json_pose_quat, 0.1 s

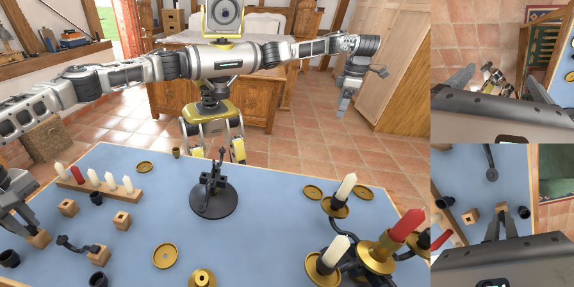R 448 -627 80, 2 3 -100, 82 -57 -1, 13. L 370 340 166, 0 0 -100, 66 -75 0, 110. Base. Camera 828 -345 488, -75 31 -59, 37 93 1
{"right": {"position": [0.448, -0.627, 0.080], "rotation": [0.011, -0.886, -0.462, -0.016], "gripper": 0.013}, "left": {"position": [0.370, 0.340, 0.166], "rotation": [0.001, -0.936, -0.351, -0.001], "gripper": 0.110}, "base": [0.000, 0.000, 0.000]}

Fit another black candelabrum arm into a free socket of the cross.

{"right": {"position": [0.449, -0.614, 0.116], "rotation": [0.010, -0.887, -0.462, -0.015], "gripper": 0.000}}
